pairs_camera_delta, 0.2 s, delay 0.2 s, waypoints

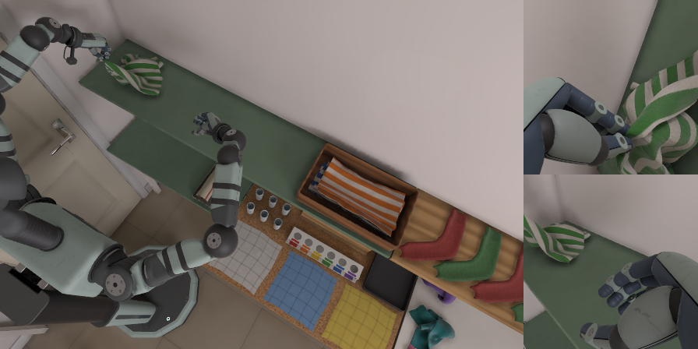R -220 -160 1001, -82 17 55, 10 -90 42, 28, tips 13 19 104, 18 60 105, 4 60 105, -11 61 102. L -570 -427 1090, -8 28 96, -81 53 -23, 0, tips 12 -32 105, 19 -41 105, 5 -42 106, -11 -38 102. Base. Camera 1431, 6 -42 -91

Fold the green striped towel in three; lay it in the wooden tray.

R: position x=+1 y=-1 z=-1 rotation rx=-0.1 ry=+0.4 rz=-0.1 grip=-1 thumb thumb_x=+0 thumb_y=+0 thumb_z=+0 index index_x=+0 index_y=+0 index_z=+0 middle middle_x=+0 middle_y=+0 middle_z=+0 ring ring_x=+0 ring_y=+0 ring_z=+0 | L: position x=+12 y=+3 z=-16 rotation rx=+0.2 ry=-0.1 rz=+0.2 thumb thumb_x=+5 thumb_y=-32 thumb_z=-17 index index_x=-4 index_y=+19 index_z=-10 middle middle_x=-1 middle_y=+10 middle_z=-6 ring ring_x=+0 ring_y=+0 ring_z=+0 | base forward=+0 left=+0 turn_left=+0.0
